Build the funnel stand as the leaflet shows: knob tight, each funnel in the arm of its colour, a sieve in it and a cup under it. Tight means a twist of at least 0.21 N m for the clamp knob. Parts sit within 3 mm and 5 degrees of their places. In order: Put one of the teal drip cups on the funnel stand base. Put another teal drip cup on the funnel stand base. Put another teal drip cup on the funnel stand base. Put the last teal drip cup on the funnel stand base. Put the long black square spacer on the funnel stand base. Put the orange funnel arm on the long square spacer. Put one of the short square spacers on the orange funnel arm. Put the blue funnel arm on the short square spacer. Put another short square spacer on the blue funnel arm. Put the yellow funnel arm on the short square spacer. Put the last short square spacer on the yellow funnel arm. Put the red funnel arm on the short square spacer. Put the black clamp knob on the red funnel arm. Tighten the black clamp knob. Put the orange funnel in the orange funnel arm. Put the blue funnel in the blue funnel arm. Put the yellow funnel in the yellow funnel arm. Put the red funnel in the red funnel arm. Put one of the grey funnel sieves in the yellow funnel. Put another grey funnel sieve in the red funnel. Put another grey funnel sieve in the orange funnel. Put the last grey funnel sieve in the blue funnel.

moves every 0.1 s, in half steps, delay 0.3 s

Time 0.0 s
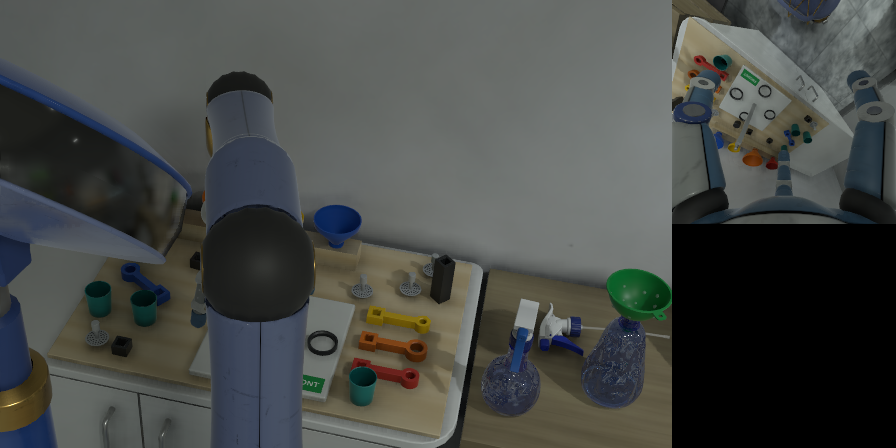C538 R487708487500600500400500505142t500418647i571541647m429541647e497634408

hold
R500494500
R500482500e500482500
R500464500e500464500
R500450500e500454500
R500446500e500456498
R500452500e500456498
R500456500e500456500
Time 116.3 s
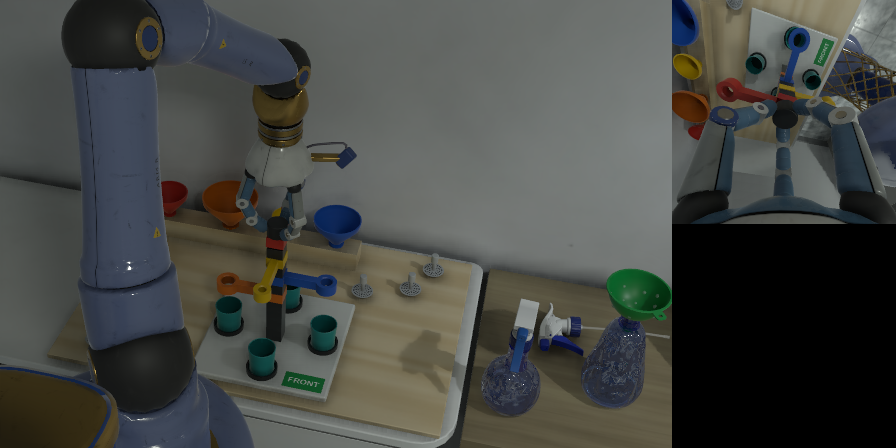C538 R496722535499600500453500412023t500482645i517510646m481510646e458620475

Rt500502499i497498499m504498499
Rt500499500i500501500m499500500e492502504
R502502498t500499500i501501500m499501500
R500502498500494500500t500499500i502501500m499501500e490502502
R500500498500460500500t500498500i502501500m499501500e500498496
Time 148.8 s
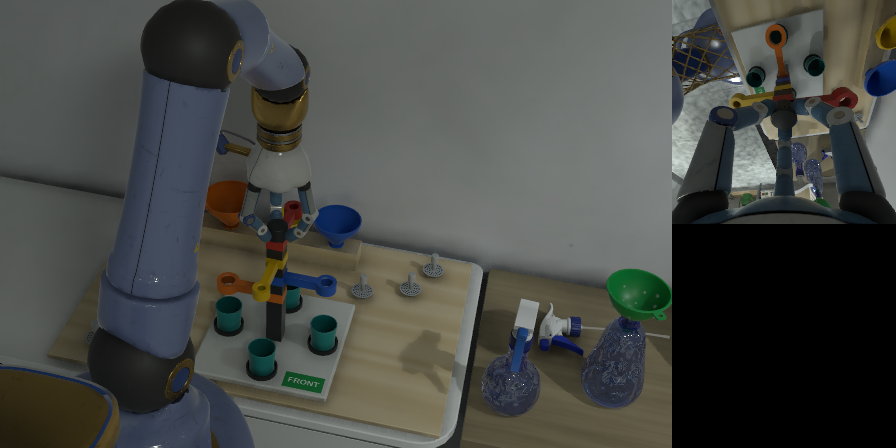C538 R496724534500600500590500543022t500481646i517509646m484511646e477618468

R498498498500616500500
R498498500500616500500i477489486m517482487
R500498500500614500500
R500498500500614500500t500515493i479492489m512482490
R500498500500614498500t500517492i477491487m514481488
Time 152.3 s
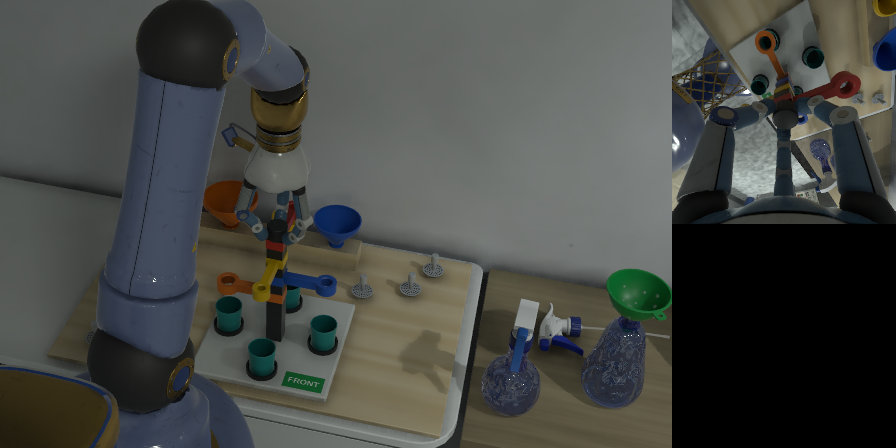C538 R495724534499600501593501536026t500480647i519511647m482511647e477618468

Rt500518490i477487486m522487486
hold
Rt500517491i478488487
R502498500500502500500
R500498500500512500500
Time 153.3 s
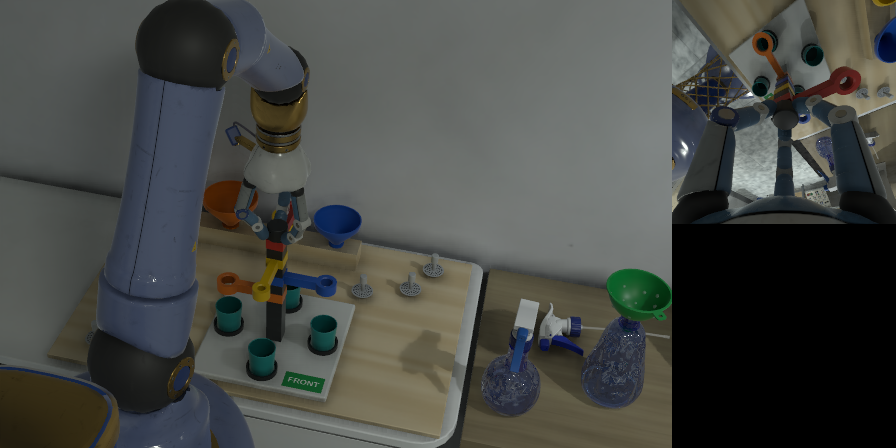C538 R495724534499600500597501525022t500482646i519508646m484511646e477618468

R500498500500524502500i475493487m518483487
R500498500500522500500
R500498500500518500500i474495487m517482487
R500498500500512500500
R500498500498510500500i473496487
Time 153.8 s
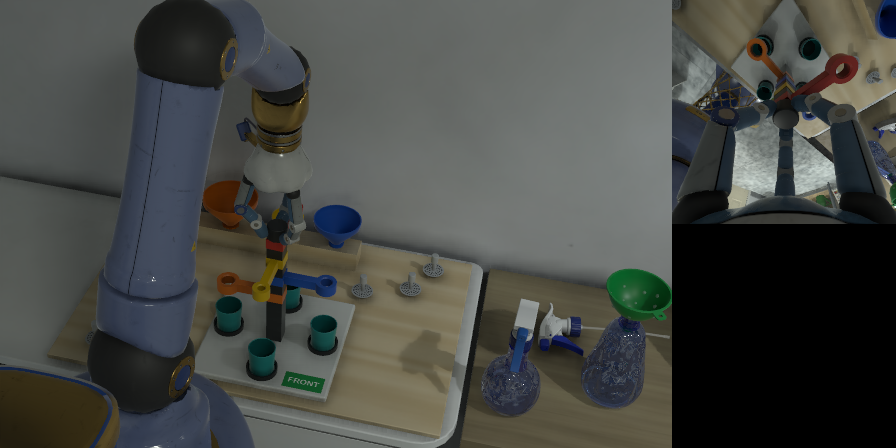C538 R495724534499600500600501505022t500482646i520506646m485512646e476618468

R500498500498508500500
R500498500500508500500i473497487m516481487
R500498500500508500500
R500498500500510500500
R502498500500510500500
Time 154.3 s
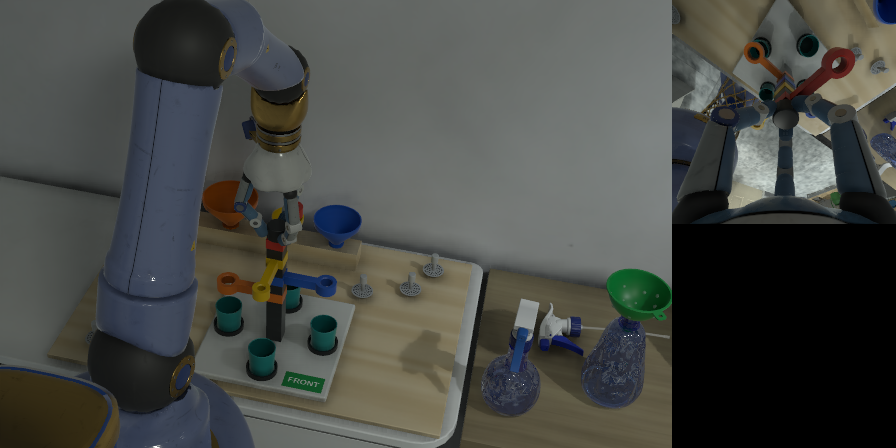C538 R495724534499600500600501498022t500482646i520507646m485511646e476618468

R502498498500510500500
R500498498500510500500i473497487m517481487
R500498500500508500500
R500498500500510500500
R500498498500516500500
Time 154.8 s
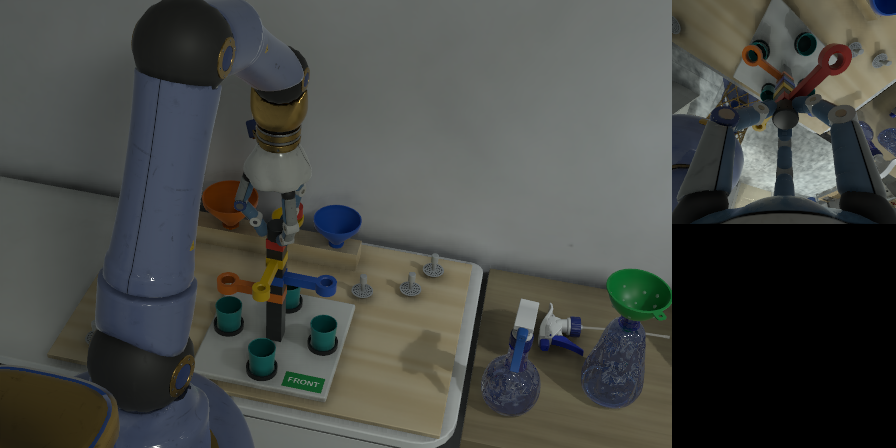C538 R495724534499600500600501490022t500482646i519508646m484511646e476618468

R500498498500520500500
R502498498498518500500t501516492i472497487m517480487
R502498498498512502500
R502498498500510502500
R500498498500510500500
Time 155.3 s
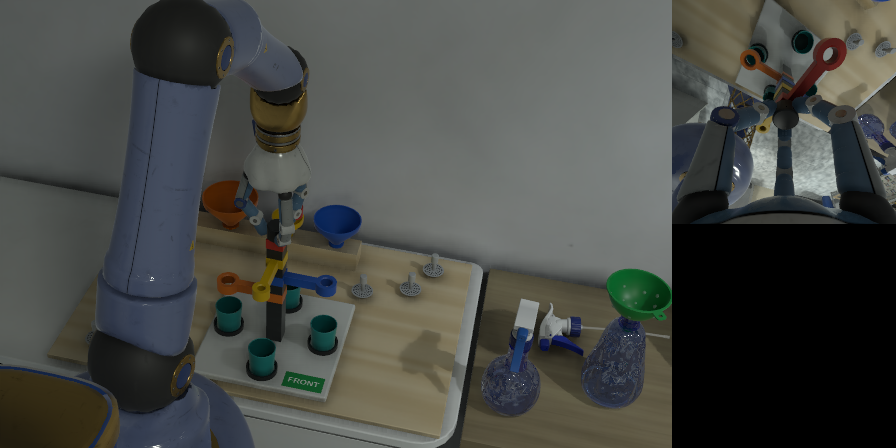C538 R495724534499600500598501479022t500482646i519509646m484510646e475618468

R500498498500510500500
R500498498500512500500
R500498498500516500500t501517491i473498486
R500498498500522500500
R500498498500524500500
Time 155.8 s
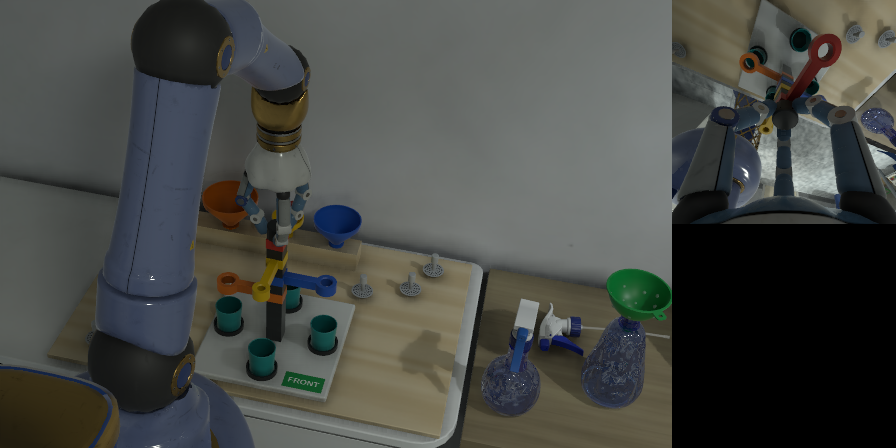C538 R495724534499600500596501471022t500482646i518509646m483510646e475618469

R500498496500524500500
R500498496500526500500
R500498496498524500500
R500498496498518500500
R500498496500512500500
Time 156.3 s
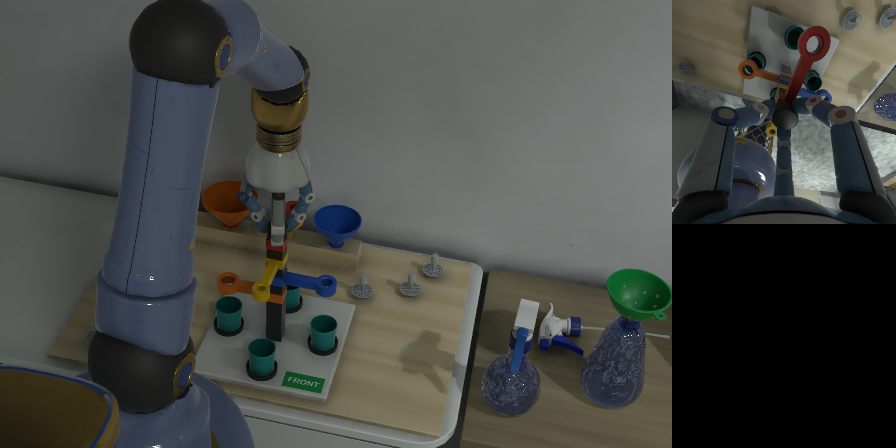C538 R495724534499600500588501453022t500482646i518509646m483510646e475618469

R500498498500498500500
Rt501517492i471499486m517479486
hold
hold
hold
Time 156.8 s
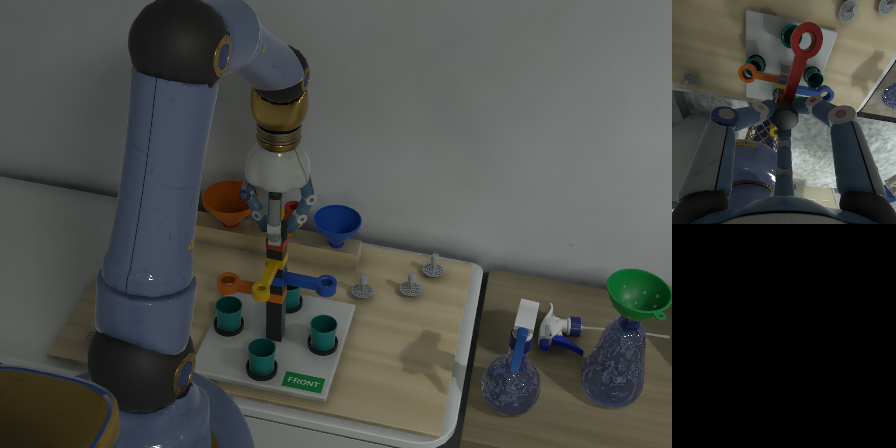C538 R495724535499600500586501449022t500482646i518509646m483510646e475618469

R500500498t501513494i479496490m515488491
Rt500504498i492499497m505494497
Rt500499500i500501500m499500500
Rt500499500i501501500
R500498500t500499500i501502500m498500500
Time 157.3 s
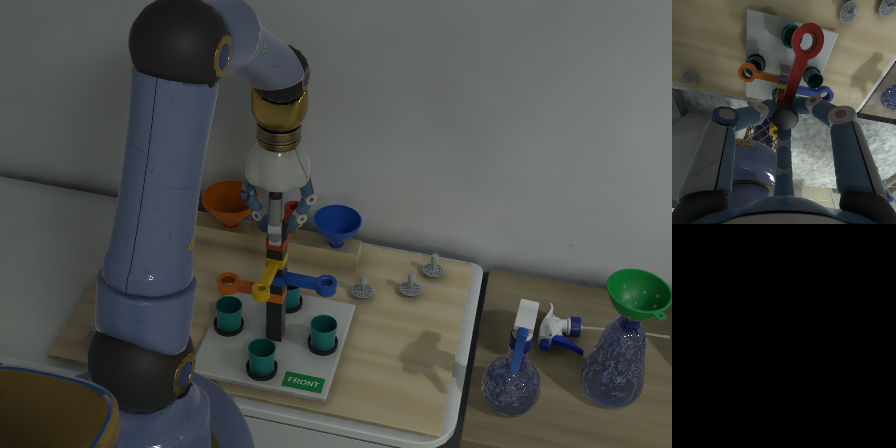C538 R495724534499600500586501449023t500482646i519509646m483510646e475618469

R500496500t500498500i501502500m498500500
R500484500t500494500i503504500m495502500
R502472502500504500500t500492500i505505500m494503500
R505466516500520500500i504504500
R509468534500538500500i501502500
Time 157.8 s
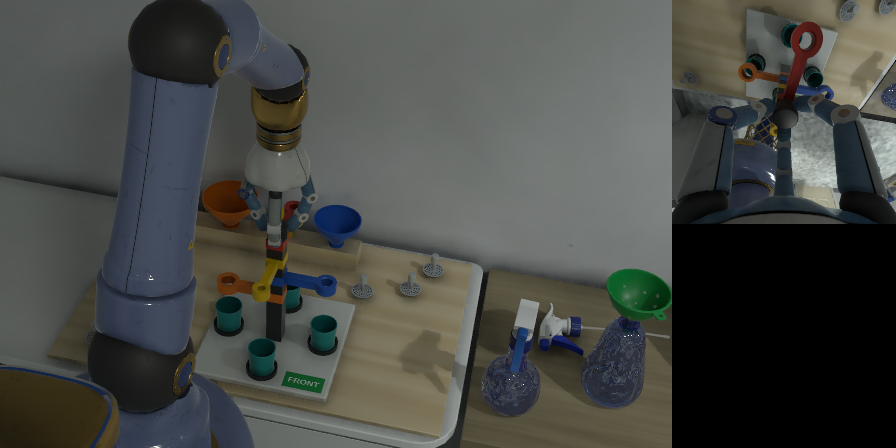C538 R495723534499600500586501448031t500477646i522511646m480511647e475618469

R512478551500558500500
R514488559500570498500
R514502561500570498500
R512514554502562498500
R509522538502544498500
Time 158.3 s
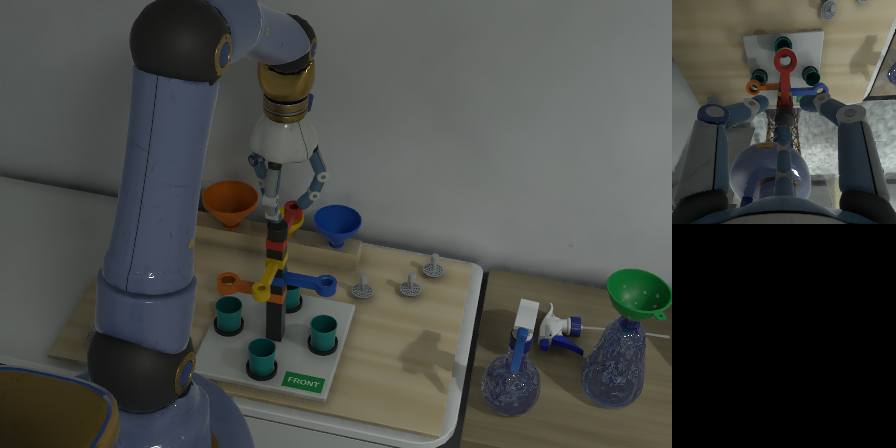C538 R498716542499600500565500424041t500471646i525515646m475514647e475619471

R505524522502526500500
R504516510
hold
R500500500500500498500
hold
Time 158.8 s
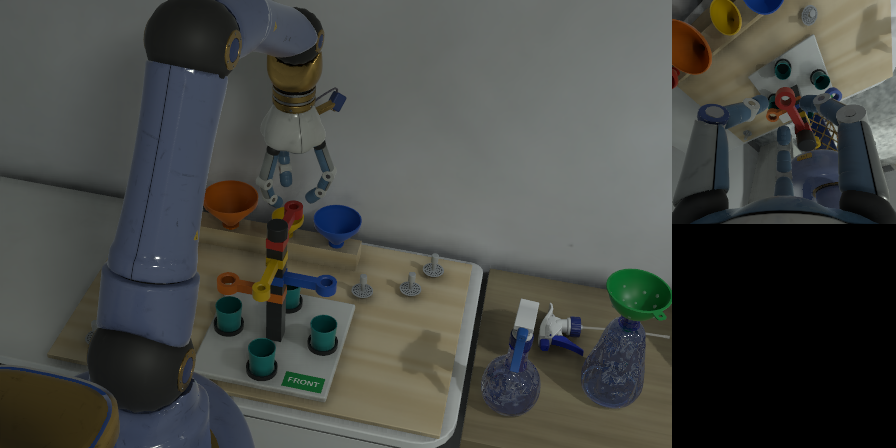C538 R500721552500600500529500404041t500471646i525515646m475514647e476624483

R500500500500500500500
R500502500
R500510500500498500500
R500520500
R500528500500498500500
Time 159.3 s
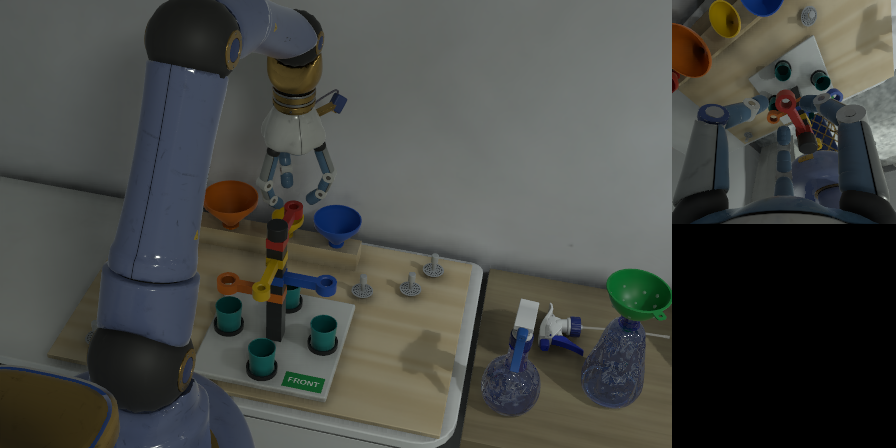C538 R500721553500600500529500404041t500471646i525515646m475514647e476624483

R500528500
R498520500
R494510502
R490504502
R486500503
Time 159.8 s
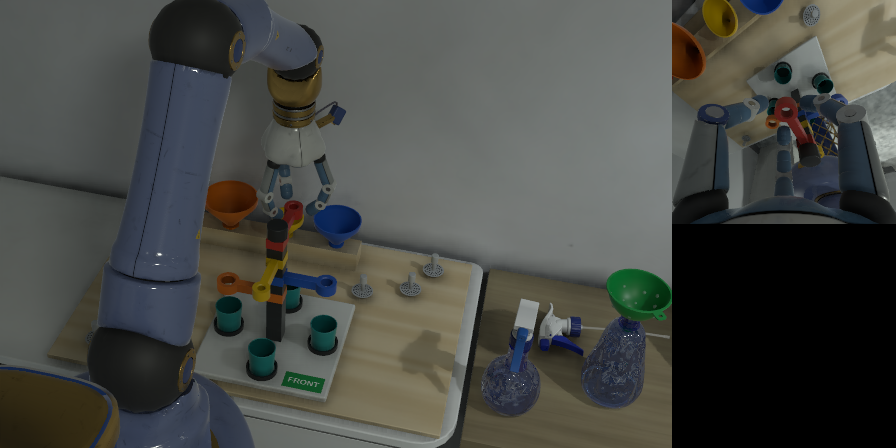C538 R500727553500600500530500405041t500471646i525515646m475514647e477625485

R484498503
R484498503i499499500
hold
Ri495497499
R502500500i493496498
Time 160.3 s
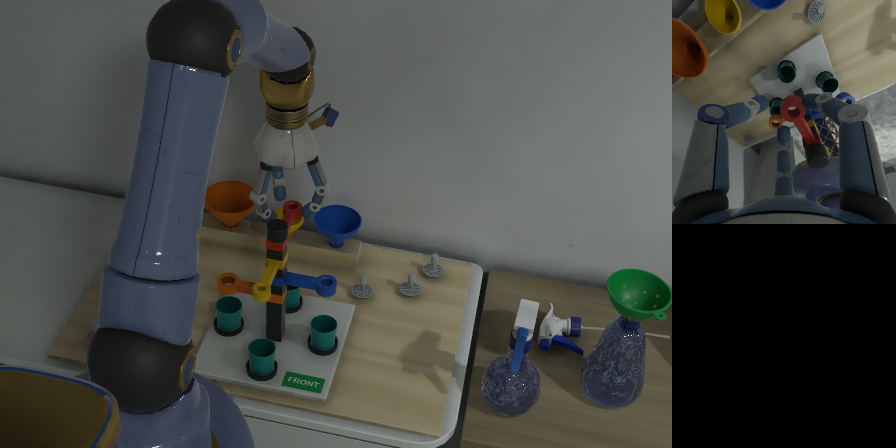C538 R497728553500600500530500405044t500471646i529517647m475514647e476626485

R506500498
R508492498i492496498
R506486498i493496498
R504488500i493496498
hold
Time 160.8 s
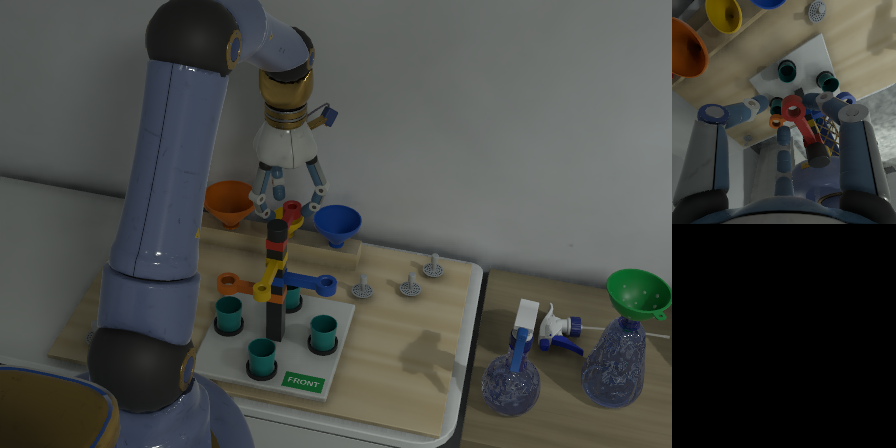C538 R498727553500600500530500405043t500471646i527515647m475514647e476626485

hold
Ri496498499
R498496500t500497500i499500499m498502500
R498482500t500492500i505503499m493504500
R496470504500494500500t500487500i512507500m488507500
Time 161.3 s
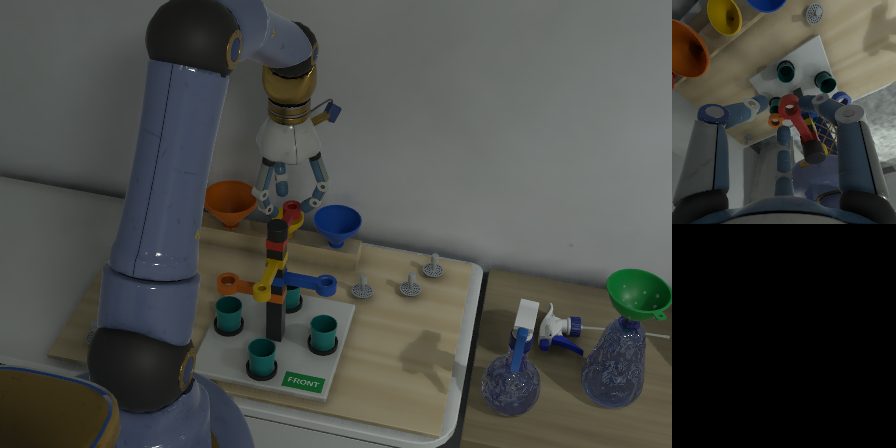C538 R498726553500600500530500405040t500471646i524513646m475514647e476625485

R487478520500480500500t500484500i517510501m485508500
R474494539500462500500t500483500i518511501m484509500
R466514553500440500500t500483500i518510500m484509500
R464526557500424500500t500487500i513508500m488507500
R464532557500414500500t500492500e516534545
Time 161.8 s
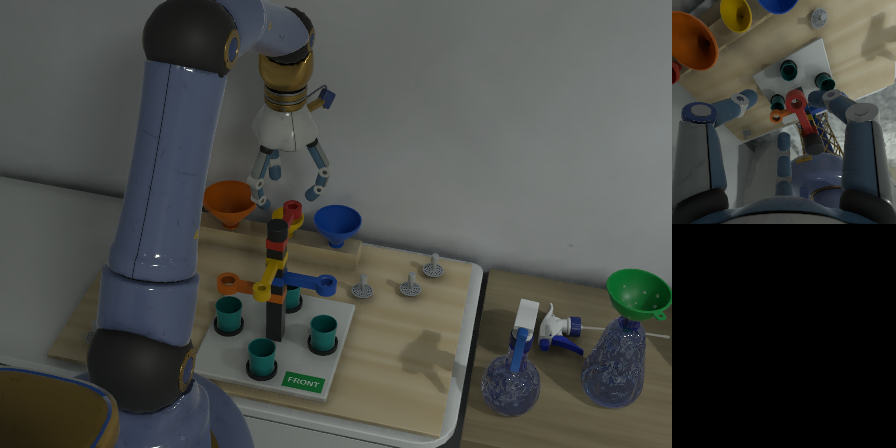C538 R496721556500600500539500408071t500455647i537521647m462522647e476625484

R466534553502412500500
R468534549502410500500
R468536547502410500500i501500500
R468536549500408500500
R468538547500408500500
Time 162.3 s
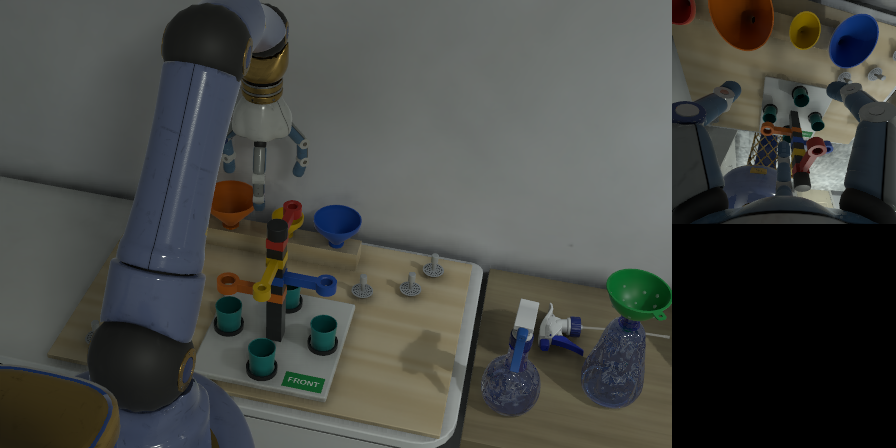C538 R487729571500600500593500464105t500439647i552531647m448530647e479635497

R468540549500410500500
R466544551502410500500
R464548553502416500500
R466550553502426500500
R472544543502452500500
